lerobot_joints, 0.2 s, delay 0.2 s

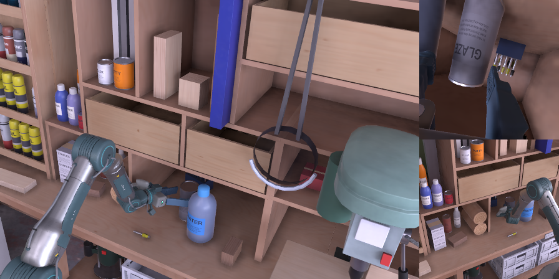R joints -49 46 110 31 -54 -13, 586 486 136, 89 39 -25, -40 92 0, 90. Torso joints 247. Camera 184 -864 1204, 32 81 -49, 94 -33 8
{"j1.pos": -49.3, "j2.pos": 46.2, "j3.pos": 109.5, "j4.pos": 31.1, "j5.pos": -54.0, "j6.pos": -12.7, "grip.pos": 100, "t1.pos": 247.4}

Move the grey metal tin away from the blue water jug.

{"j1.pos": -47.5, "j2.pos": 48.9, "j3.pos": 102.5, "j4.pos": 30.6, "j5.pos": -49.8, "j6.pos": -14.5, "grip.pos": 100, "t1.pos": 247.4}
